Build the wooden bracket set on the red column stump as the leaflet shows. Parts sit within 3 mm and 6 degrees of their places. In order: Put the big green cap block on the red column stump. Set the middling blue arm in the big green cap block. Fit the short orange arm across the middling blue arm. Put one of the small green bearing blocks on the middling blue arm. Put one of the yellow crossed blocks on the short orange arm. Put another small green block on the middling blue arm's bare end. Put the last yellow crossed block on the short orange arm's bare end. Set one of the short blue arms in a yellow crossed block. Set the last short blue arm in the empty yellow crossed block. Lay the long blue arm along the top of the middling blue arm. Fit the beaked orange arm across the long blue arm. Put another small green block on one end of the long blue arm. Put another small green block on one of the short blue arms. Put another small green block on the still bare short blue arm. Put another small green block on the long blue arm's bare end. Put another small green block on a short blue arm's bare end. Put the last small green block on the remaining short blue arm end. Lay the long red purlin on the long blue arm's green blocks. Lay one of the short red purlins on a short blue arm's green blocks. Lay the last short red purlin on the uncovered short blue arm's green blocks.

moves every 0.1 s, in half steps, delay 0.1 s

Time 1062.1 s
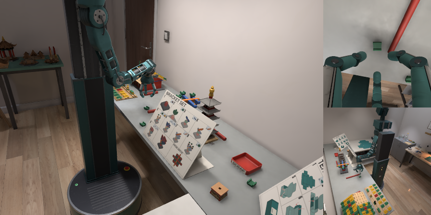C527 R483652598500600500526500403051t500466653i529517652m470517653e441602534

R502504501
R502518501e500518500
R500534500e500536500
R498546499e498544499
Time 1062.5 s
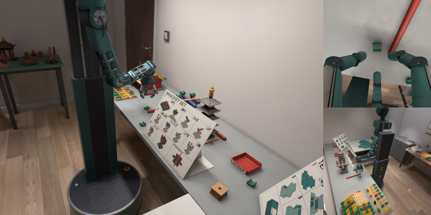C527 R483654598500600500526500403051t500466653i529517652m470517653e441603534

R500550500e498542499
R500546500e500542500
R500536500e500542500
R500524500e500536500
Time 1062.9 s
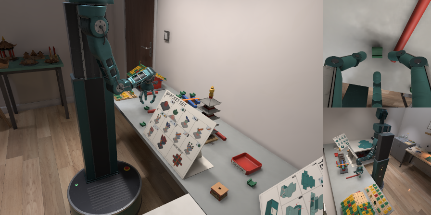C527 R483665598500600500526500403051t500466653i529517652m470517653e441613534

hold
hold
hold
hold
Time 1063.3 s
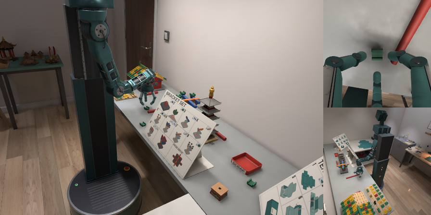C527 R483667598500600500525500403051t500466653i529517652m470517653e441617534

hold
R500514500
R501528498
R501534498
R500534500
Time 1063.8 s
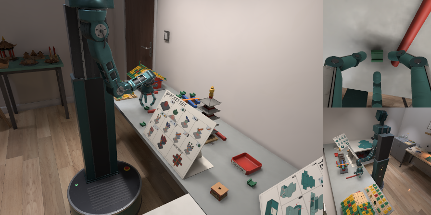C527 R483670597500600500526500403051t500466653i529517652m470517653e441617534

R498532499
R498528499
R500516500
hold
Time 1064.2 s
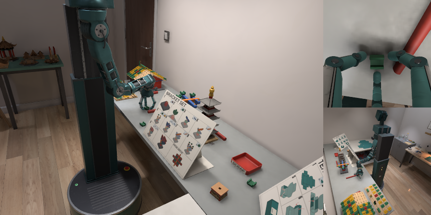C527 R483677597500600500525500403051t500466653i529517652m470517653e441617534

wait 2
Rt500506500i496498500m505497500
Rt500511500i491495500m510494500
Rt500512500i490494500m511494500
Rt500505500i492495500m505497500
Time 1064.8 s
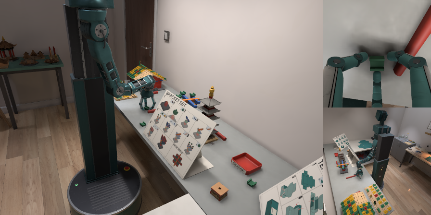C527 R483678597500600500525500403043t500471653i526515652m474515653e441617534

Ri499500500
Rt500504498i496497498m504498498
Rt500506497i495497497m505497497
Ri494496497m506497497
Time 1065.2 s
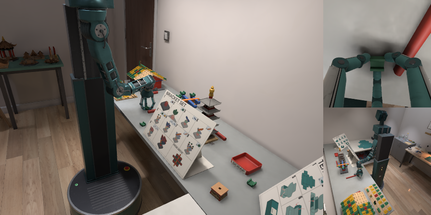C527 R483678597500600500525500403033t500476653i523513653m479512653e441617534

Rt500505499m504498499
Ri495497498m503499499
hold
R501490498
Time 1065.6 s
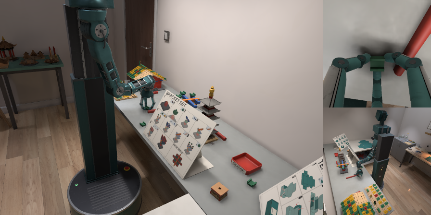C527 R483678597500600500525500403031t500476653i522513652m481511652e441617534

R501472498
R506456492
R516448481500502500500
R531440464500506500500
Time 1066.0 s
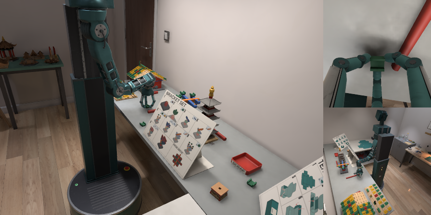C527 R484672597500600500525500403031t500476653i522513652m481511652e441618533

R547430443500510500500
R558424430501510498500
R560422426499512497500t500505498i495496498m503498499
R562422426498512499500t500506498i494496498
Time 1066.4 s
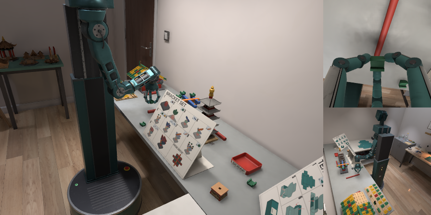C527 R493657585501600501520501402031t500476653i522513652m481511652e444617531

R568424426498512499500i494496498m504498499
R576428430500512500500i494496498
R584436431500512500500i494496498
R591446435499514497500
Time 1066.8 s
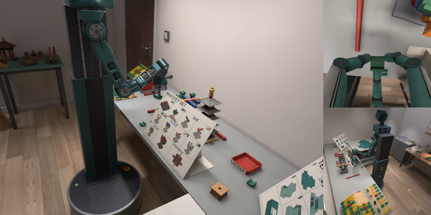C527 R508641569502600501510501401031t500477653i522513652m481511652e455614529

R599456441499514497500t500505498i495496498m503499499
R608468450501514498500i495496498m502499499
R616482458501514498500i495496498
R617492463499514497500i495496498m503499499
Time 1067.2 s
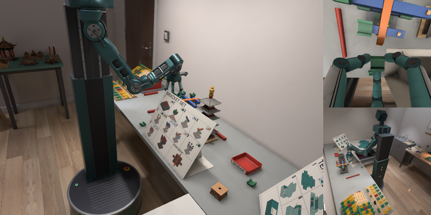C527 R526632557503600501501501400031t500477653i522513652m481511652e472606526

R616498467499516497500t500506498i494495498m504498499
R602502473500514496500i494495498
R578510480500510496500i494495498
R550520488i494495497
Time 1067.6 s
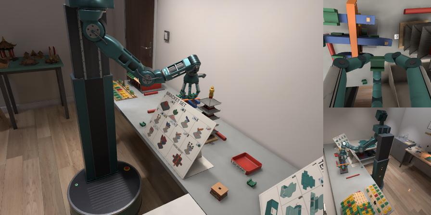C527 R554630549503600501489502401031t500477653i522513653m481511652e487592523

R524528496501502498500
R507526499501502498500t500505498i495496498m503499499
Ri496496498m502499499
Ri496496498
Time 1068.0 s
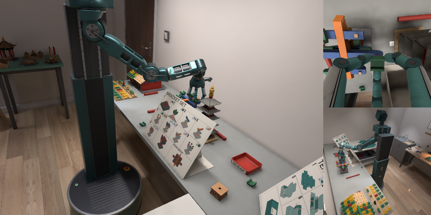C527 R561635547504600501487502401031t500477653i522513652m481511652e491587523

Ri496496498
Ri495496498
R500502500
R500508500501500503500
R500510500500500504500
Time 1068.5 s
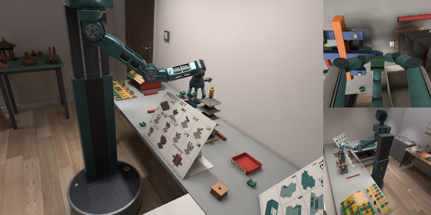C527 R561636547505600501486502401031t500477653i522513652m480511652e491588523

R500508500
R499508502
R499508502
R500506500
